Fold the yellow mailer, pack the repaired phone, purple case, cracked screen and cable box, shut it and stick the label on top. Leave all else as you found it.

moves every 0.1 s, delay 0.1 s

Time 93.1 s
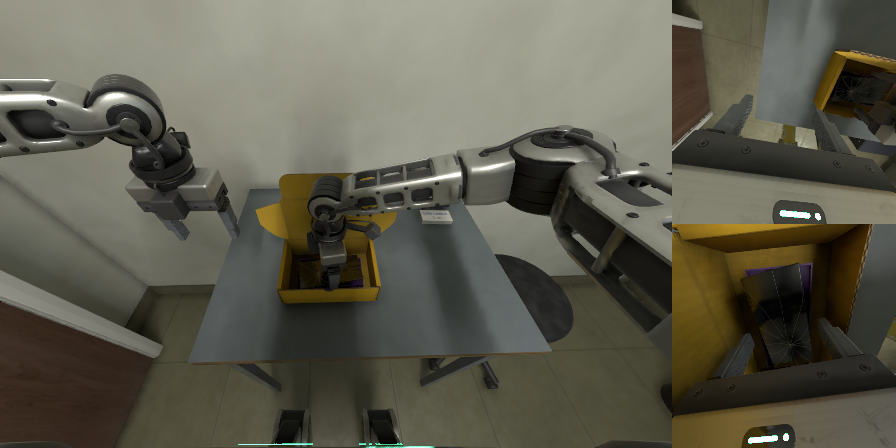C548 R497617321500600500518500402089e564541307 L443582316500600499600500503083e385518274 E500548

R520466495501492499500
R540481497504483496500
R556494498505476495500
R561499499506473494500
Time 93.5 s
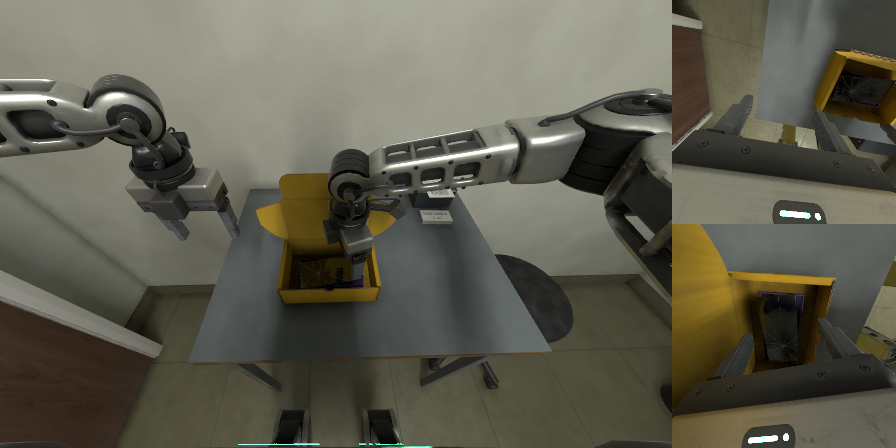C548 R510605319503600505536503407089e575532306 L443582316500600499600500503083e385518274 E500548

R562500499506473494500
R562500499506473494500e550487472
R560500504506473494500
R557501514506474494500
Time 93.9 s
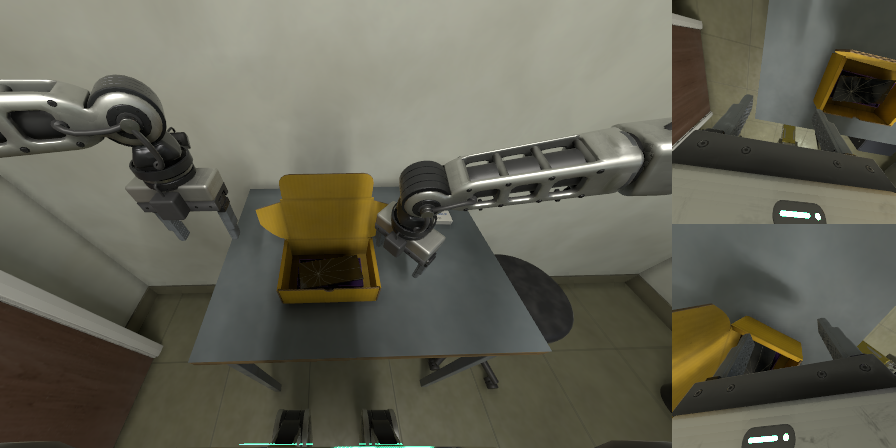C548 R537605319507598516571507430089e597527296 L443582316500600499600500503083e384518274 E500548

R551504527505476495500
R541506541504479495500
R533507550504482495500
R529507554504483496500
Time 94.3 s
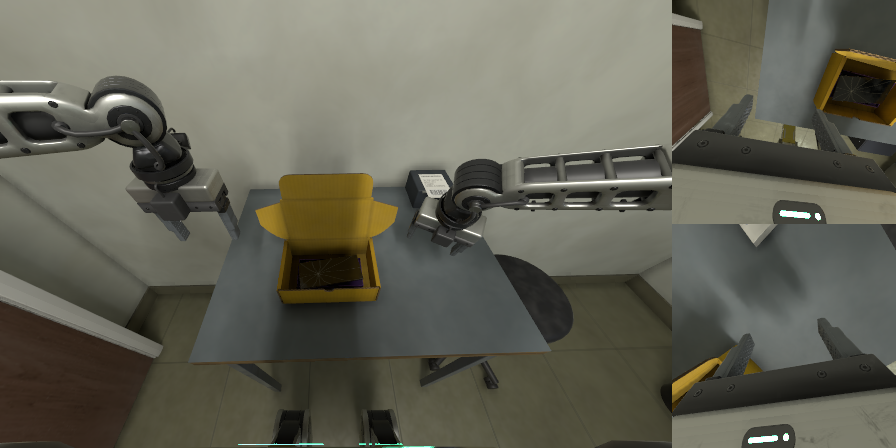C548 R558607333506596526591505458089e611526284 L443582316500600499600500503083e384518275 E500548

R528507555504484497500
R527507555504484497500e491503509
R526508553504484497500
R524508550504484496500
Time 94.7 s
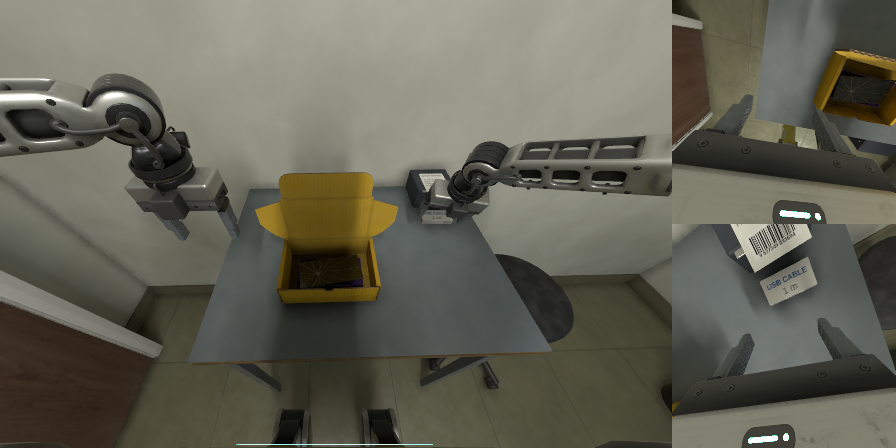C548 R571609357504594533598502482089e609527286 L443581316500600499600500503083e384517274 E500548

R519514541504487497500
R511525524
R503528509501498500500
R499517502
